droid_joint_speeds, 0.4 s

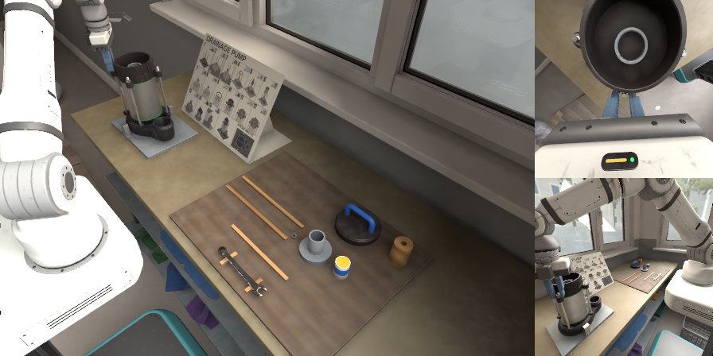R joints -56 45 70 0 64 88, 433 548 239, 0 1 -100, -54 -84 -1, 17. Torso joints 563. Base. Camera 45 -650 809, 49 55 -68, 74 -67 -1

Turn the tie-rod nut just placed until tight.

[-0.01, 0.00, 0.00, -0.02, 0.00, 0.46, 0.92, 0.000, 0.000, 0.000, 0.000]
